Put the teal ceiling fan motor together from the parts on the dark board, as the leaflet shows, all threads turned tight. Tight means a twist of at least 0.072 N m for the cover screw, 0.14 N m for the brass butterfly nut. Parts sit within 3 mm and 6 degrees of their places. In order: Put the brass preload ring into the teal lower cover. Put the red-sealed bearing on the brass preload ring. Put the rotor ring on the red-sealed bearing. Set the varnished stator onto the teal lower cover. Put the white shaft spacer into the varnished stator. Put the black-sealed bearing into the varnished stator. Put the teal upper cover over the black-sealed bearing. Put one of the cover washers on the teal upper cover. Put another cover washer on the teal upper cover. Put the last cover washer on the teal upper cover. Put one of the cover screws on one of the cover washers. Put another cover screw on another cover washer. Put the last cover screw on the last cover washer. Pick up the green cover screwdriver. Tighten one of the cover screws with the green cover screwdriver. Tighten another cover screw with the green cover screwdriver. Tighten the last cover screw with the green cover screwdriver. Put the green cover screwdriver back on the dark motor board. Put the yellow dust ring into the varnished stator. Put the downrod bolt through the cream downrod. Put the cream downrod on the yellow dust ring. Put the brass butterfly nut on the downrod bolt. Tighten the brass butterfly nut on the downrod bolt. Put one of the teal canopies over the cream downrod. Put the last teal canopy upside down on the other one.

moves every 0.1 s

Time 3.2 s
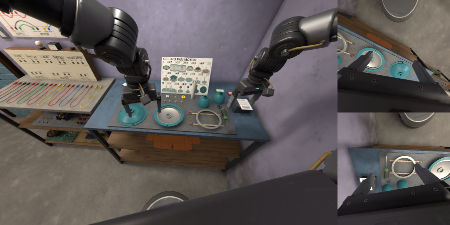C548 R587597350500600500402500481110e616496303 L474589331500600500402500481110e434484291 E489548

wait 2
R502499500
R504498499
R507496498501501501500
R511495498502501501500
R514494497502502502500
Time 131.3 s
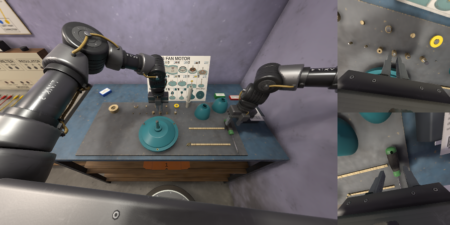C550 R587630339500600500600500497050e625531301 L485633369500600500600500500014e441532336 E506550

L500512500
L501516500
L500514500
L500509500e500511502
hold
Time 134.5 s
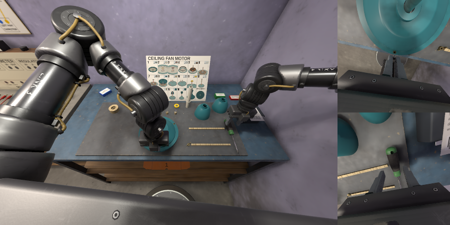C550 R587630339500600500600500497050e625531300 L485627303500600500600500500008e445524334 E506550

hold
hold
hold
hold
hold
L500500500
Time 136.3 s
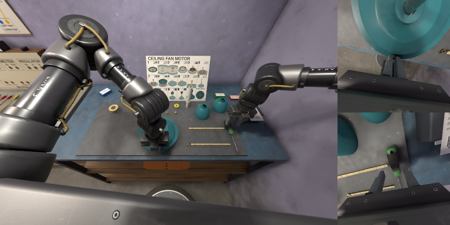C550 R587630339500600500600500497050e625531301 L485631305500600500600500500008e445528335 E506550

hold
hold
L500503500
L500506500
L500506500
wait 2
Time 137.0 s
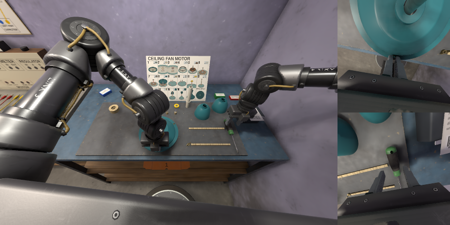C550 R587630339500600500600500497050e625531301 L486632305500600500600500500008e445529336 E506550

L500501500
L500499500
hold
L500499501
L500501500
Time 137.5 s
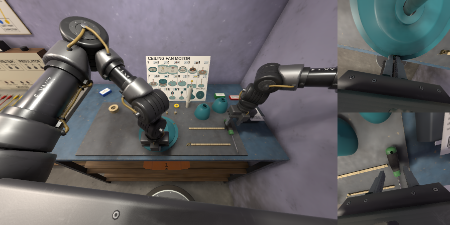C550 R587630339500600500600500497050e625531301 L486632305500600500600500500008e445529336 E506550

L500503500
L499504500
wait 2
L499501500
L499499500
L500499499
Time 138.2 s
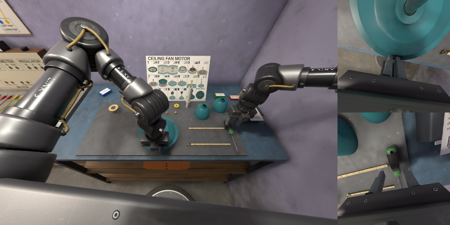C550 R587630339500600500600500497050e625531301 L485632305500600500600500500008e444529336 E506550

L500499498
L500501498
L500503499
L500504500
L500503500
hold
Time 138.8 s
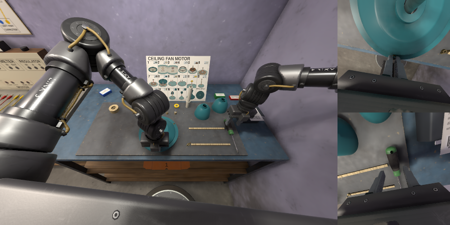C550 R587630339500600500600500497050e625531301 L486632305500600500600500500008e445530336 E506550

hold
L500501500
L500499500
L499499501
hold
L499501501
L500503501
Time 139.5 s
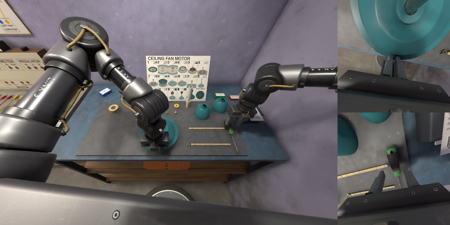C550 R587630339500600500600500497050e625531301 L485632305500600500600500500008e444530336 E506550

L500504500
hold
hold
L500500500
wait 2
L500500500500500500510
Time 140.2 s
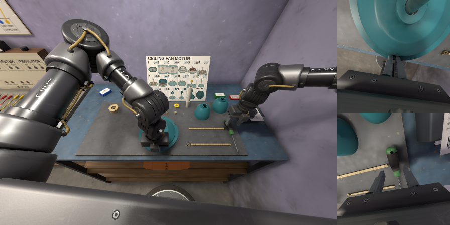C550 R587630339500600500600500497050e625531301 L485633305500600500600500500008e445530336 E506550

L500500500500500500506
hold
hold
hold
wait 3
L499487501
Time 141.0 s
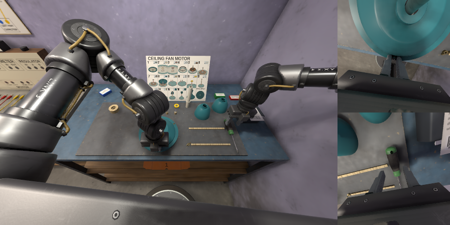C550 R587630339500600500600500497050e625531301 L485633305500600500600500500014e445531336 E506550

L497474504500503500500
L490464515500511500500e473465492
L481466528500521500500e459468491
L472478541500530500500
L466493549500536500500
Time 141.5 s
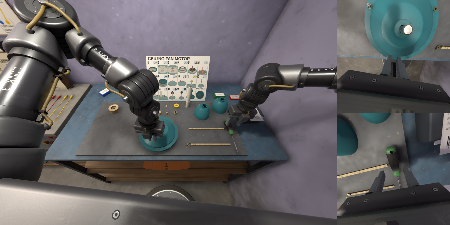C550 R587630339500600500600500497050e625531301 L479620315500600500597500476014e430518333 E506550

L466503554500539500500
L471505557500539500500
L484505559500537500500e484505498
L498505560501533500500
L517505558501526500500
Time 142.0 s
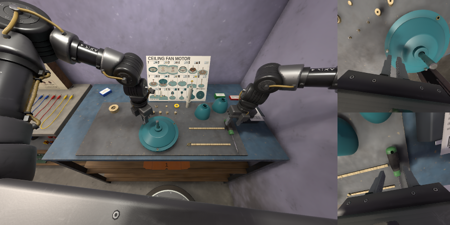C550 R587629339500600500600500497050e625531301 L469621342500600499566499424014e416521332 E506550

L533505552501518501500
L546505546501510501500
L552506540501505500500
L553509536501503500500
L549513532
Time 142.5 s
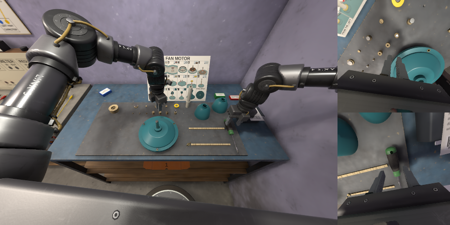C550 R587630339500600500600500497050e625531301 L487624364500600499551500414014e440527335 E506550

L536521522501502500500
L520526511
L507521503
hold
L501501499
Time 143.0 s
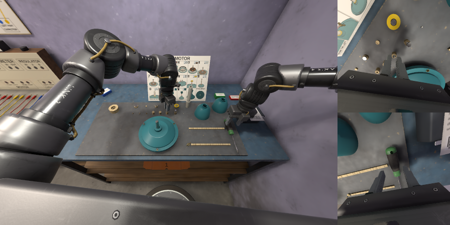C550 R587630339500600500600500497050e625531300 L497633370499600500550500413014e453536335 E506550

hold
hold
hold
hold
hold
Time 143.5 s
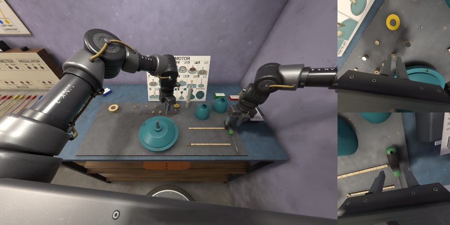C550 R587630339500600500600500497050e625531301 L497633370500600500550500413014e453536335 E506550

hold
hold
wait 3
L500506500
L501513500
L501516500
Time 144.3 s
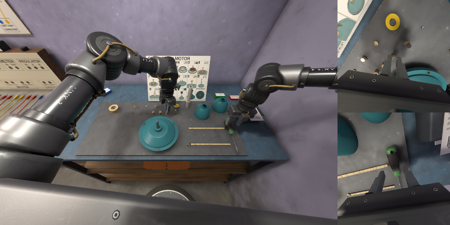C550 R587630339500600500600500497050e625531301 L497635370500600500550500413014e453537336 E506550

L500514500500500499500
L499508500
hold
hold
hold
L500500500500500500486
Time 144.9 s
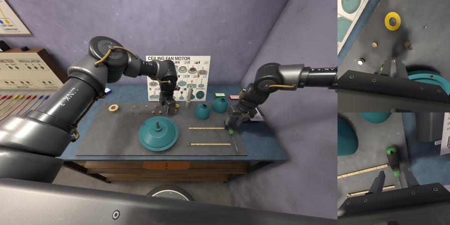C550 R587630339500600500600500497050e625531301 L497639370500600500550500413014e453540336 E506550

L500500500
hold
hold
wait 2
L500488499
L502477495
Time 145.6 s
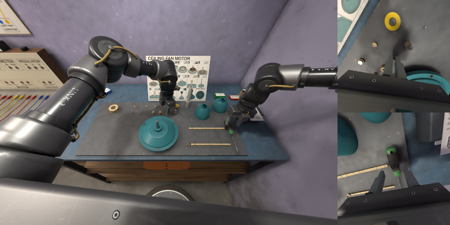C550 R587630339500600500600500497050e625531301 L497638370500600500550500413008e453539336 E506550

L507472480e496475497
L513477461e497475496
L517484448e497482497
L518491446e500490498
L515496453e504495498
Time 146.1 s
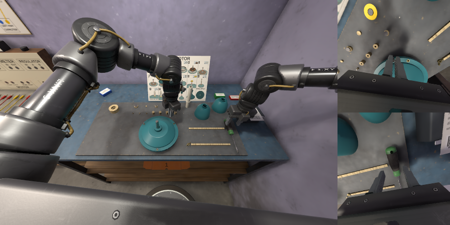C550 R587630339500600500600500497050e625531301 L503628353500600501550501413008e451530335 E506550

L511497464
L506498479
hold
hold
hold
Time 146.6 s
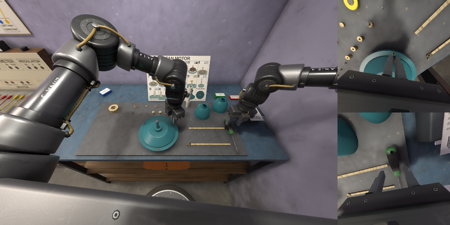C550 R587629339500600500600500497050e625531301 L506627343500600500550500413008e452528334 E506550

hold
hold
hold
L500500500
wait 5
L502503502
L504507503
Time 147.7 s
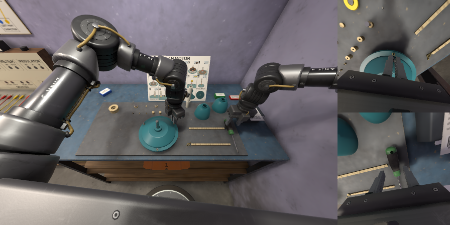C550 R587629339500600500600500497050e625531301 L506627343500600500550500413008e453529334 E506550

L504508503
L503506501
L501505500500499500500
L500505499
hold
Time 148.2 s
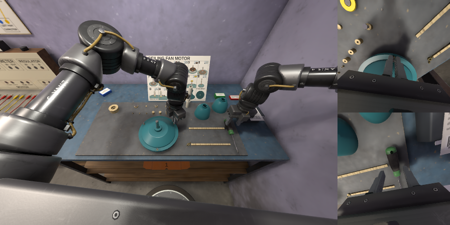C550 R587629339500600500600500497050e625531301 L508631344500600500551500414008e454531334 E506550

L500501500
hold
hold
L500501500
L499503500
L499505500
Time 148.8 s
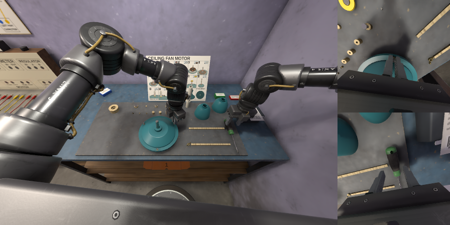C550 R587629339500600500600500497050e625531301 L508632344500600500550500414008e454532335 E506550

L500505500
hold
hold
hold
L500501500
L500499500
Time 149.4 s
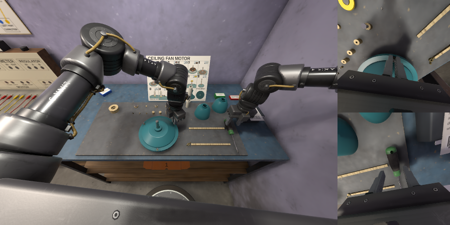C550 R587629339500600500600500497050e625531301 L508632344500600500550500414008e455532335 E506550

hold
hold
L499501500
L499503500
L500504500
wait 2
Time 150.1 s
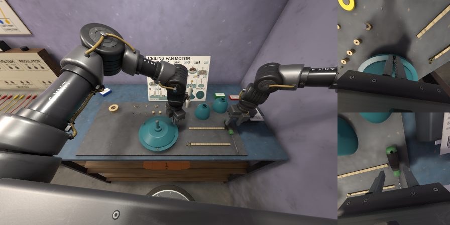C550 R587629339500600500600500497050e625531301 L508632344500600500551500414008e455532335 E506550

L500501500
L500499500
L501499500
L502499499
L501501499
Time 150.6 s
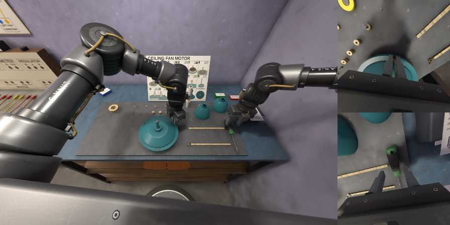C550 R587629339500600500600500497050e625531301 L508632344500600500550500414008e455532335 E506550

L501503499
L500504500
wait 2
L500501500
L500499500
L499499500
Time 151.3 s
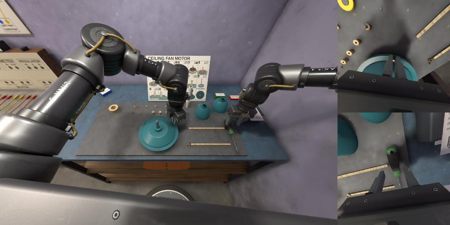C550 R587629339500600500600500497050e625531301 L508632344500600500550500414008e455532335 E506550

L498499500
L498501499
L499503500
L500504500
hold
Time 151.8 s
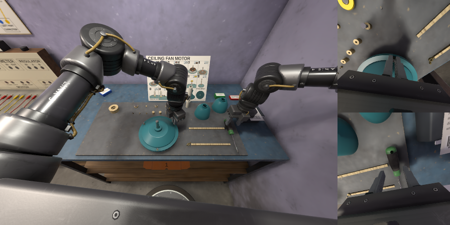C550 R587629339500600500600500497050e625531301 L508632344500600500551500414008e454533335 E506550

hold
L500501500
L500499500
L501499501
L502499501
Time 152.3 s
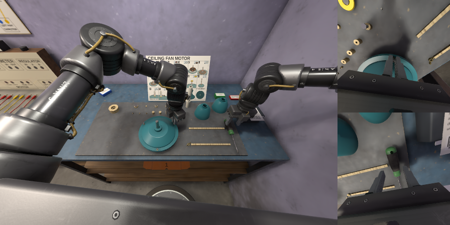C550 R587629339500600500600500497050e625531300 L508632344500600500551500414008e454532335 E506550

L501501500
L500504500
hold
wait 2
L500501500
L500499500
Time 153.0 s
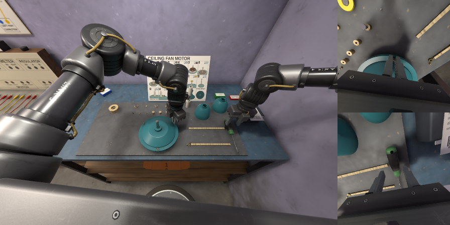C550 R587629339500600500600500497050e625531301 L508632344500600500550500414008e455533335 E506550

L499499501
hold
L499501501
L500503500
L500504500
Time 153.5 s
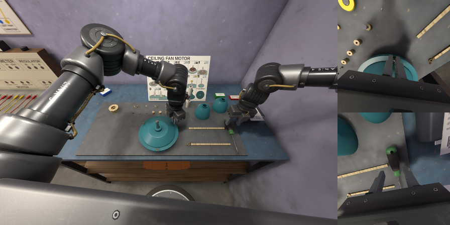C550 R587629339500600500600500497050e625531301 L508632344500600500551500414008e455533335 E506550

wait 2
L500501500
L500499500
L500499499
L500499498
L500501498
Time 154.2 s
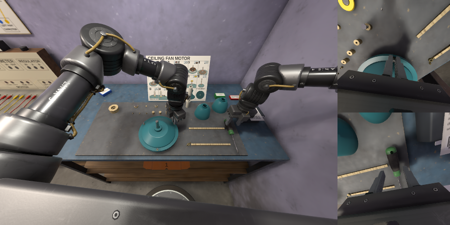C550 R587629339500600500600500497050e625531301 L508632344500600500551500414008e454532335 E506550

L500503499
L500504499
hold
hold
L500500500
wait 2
L500500500500500500510
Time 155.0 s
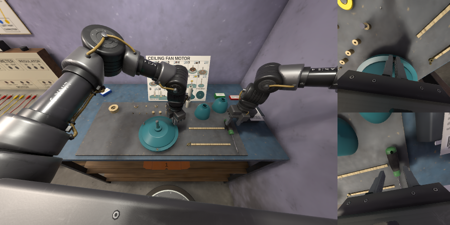C550 R587629339500600500600500497050e625531301 L508633344500600500550500414008e455533335 E506550

L500500500500500500506
hold
hold
hold
hold
R501509492 L498487501500496500536
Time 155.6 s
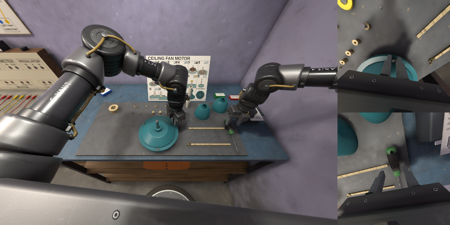C550 R587630339500600500600500497050e625531301 L508633344500600500551500414014e455533335 E506550

R502518484 L496472504500490500500
R502524479 L491455510500477500500
R502524481 L487446514500465500500
R501522488 L483439518500457500500e480465493
R500518495 L482439518499455500500e485458488
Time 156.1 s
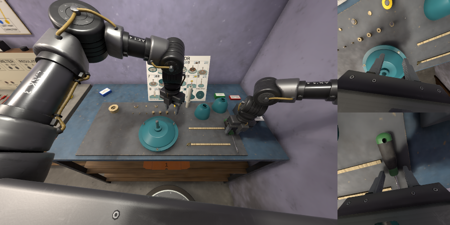C550 R588641332500600500600500497050e628538299 L503609349501600500585500448050e447522333 E506550

R499511499e501511501 L482438518499455501500e489454483
L483441517500457501500e492457481
L487449514500464501500e495465482
L490461511500472500500e498472484
L494479506500484500500e500483490
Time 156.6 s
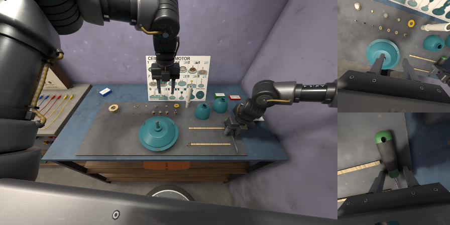C550 R588642331500600500600500497050e629540300 L496585357500600500600500506050e443503325 E506550

L497492503
hold
L500500500
L500500500500500500500
R500499500500500499460
R500499500500500499460
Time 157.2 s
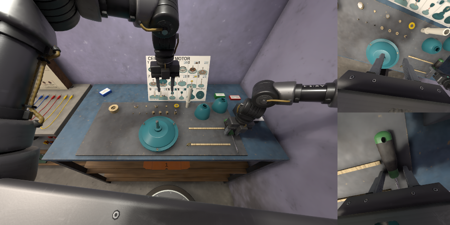C550 R588643331500600500600500497044e628540300 L496584357500600500600500509050e443501324 E506550

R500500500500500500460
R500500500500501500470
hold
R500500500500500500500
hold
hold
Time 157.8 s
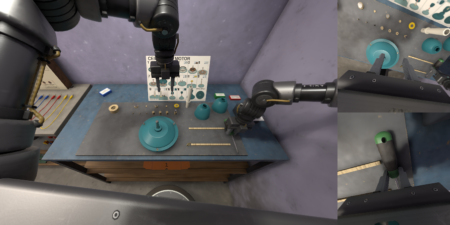C550 R588642331500600500600500497026e628540300 L496584357500600500600500509050e443501324 E506550

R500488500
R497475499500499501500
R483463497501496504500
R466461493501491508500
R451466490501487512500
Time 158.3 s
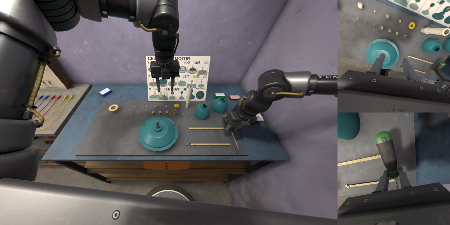C550 R579629330493600501600507504026e629534298 L496584357500600500600500509050e443501324 E506550

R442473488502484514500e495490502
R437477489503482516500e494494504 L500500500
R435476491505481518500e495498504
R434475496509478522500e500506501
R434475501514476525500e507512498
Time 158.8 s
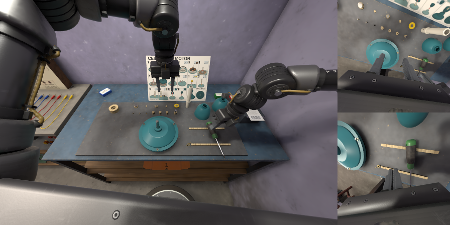C550 R549617326464593503587532537000e627531299 L496584357500600500600500509050e443501324 E506550

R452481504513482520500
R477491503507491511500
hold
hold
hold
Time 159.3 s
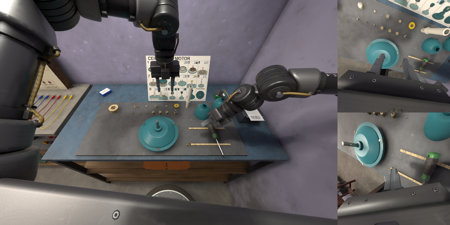C550 R540613327451587506577539550000e628535298 L496584357500600500600500509050e443501324 E506550

R512507503499506492540
R525515507497514484540
R539524512495522474540
R546528514494526470534
R542528512494523473500
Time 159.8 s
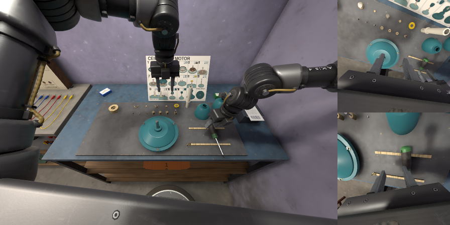C550 R555623331485598509596513523050e620530304 L496584357500600500600500509050e443501324 E506550

R531523508496517480500
R517514504498509489500e480499512
R507506501
hold
hold
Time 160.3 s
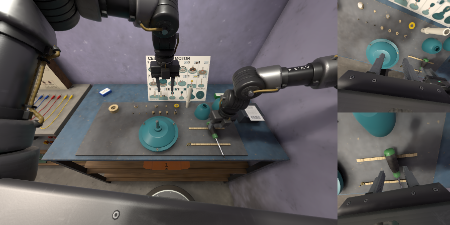C550 R561628333499600507599500512050e613530309 L496584357500600500600500509050e443501324 E506550

hold
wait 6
R502510492500499500500
R504519484500497499500
R505526479500496499500
R504525481500496500500
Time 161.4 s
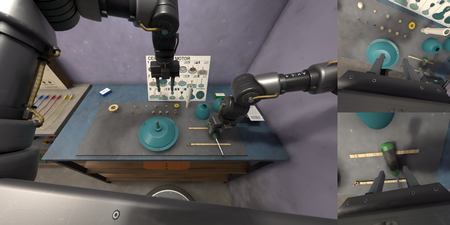C550 R562634328500600507599499515050e614534310 L496584357500600500600500509050e443501324 E506550

R502523488
R501518495
R500511500
hold
hold
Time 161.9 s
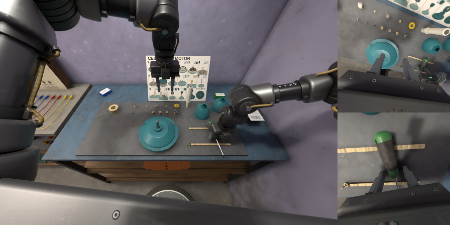C550 R563641325499600507599500517050e615540310 L496584357500600500600500509050e443501324 E506550

hold
R500499499500499500460
R500499500500499500460
R500500500500500500460
R500500500500500500462
hold
